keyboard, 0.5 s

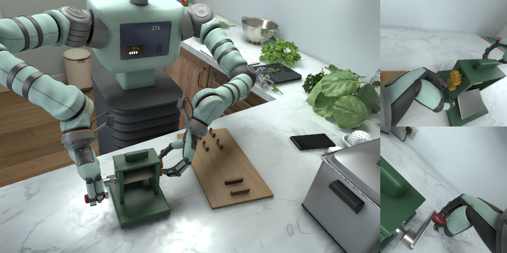R -158 514 438, 8 99 -10, 40 -13 -91, 15, tips 12 25 104, 17 52 105, 3 52 105. L -20 536 577, -81 57 -12, -39 -37 84, 28, tips 12 -19 104, 17 -59 105, 3 -60 105. Base. Camera 621, 6 58 82, 100 -10 0

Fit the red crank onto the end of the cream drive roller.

R> d2 f4 w1 i3 j1 x14
